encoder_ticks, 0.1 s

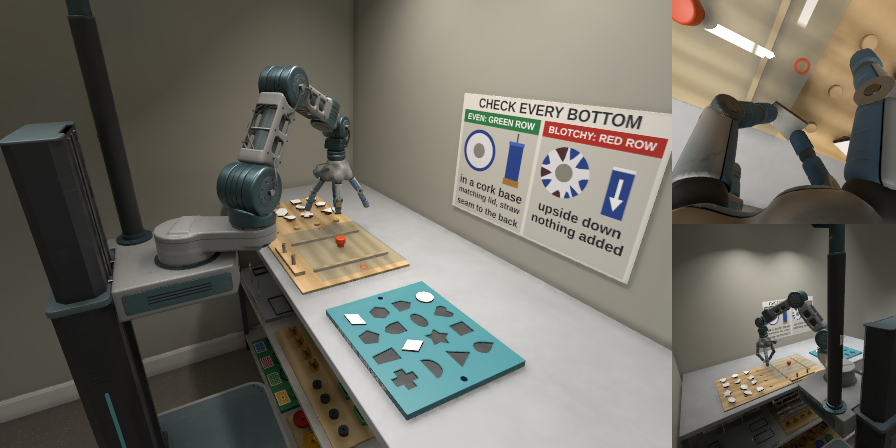R joints 22 -58 29 95 0 55 -35, 553 179 97, 1 0 -100, 33 94 0, 28, tips 0 -23 157, 97 0 156, 0 23 158, -98 0 156. Torso joints 588. Base. Camera 25 -924 558, 39 83 -40, 90 -43 -1
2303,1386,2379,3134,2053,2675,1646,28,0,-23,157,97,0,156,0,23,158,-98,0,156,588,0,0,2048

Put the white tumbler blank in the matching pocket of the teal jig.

2396,1359,2291,3266,2052,2638,1684,13,0,-14,153,97,0,156,0,6,150,-99,0,155,588,0,0,2048
